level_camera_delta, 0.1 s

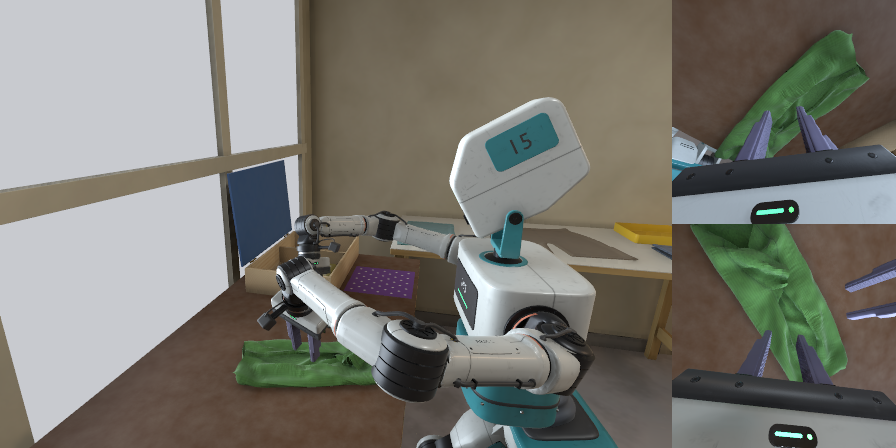R -64 528 914, 6 94 -34, -60 -24 -76, 44. L -70 524 761, 3 92 40, -82 -21 53, 44. Base. Camera 631, 0 27 96, 100 0 0

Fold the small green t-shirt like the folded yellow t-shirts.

R486501503500516494500 L487502507499491495500
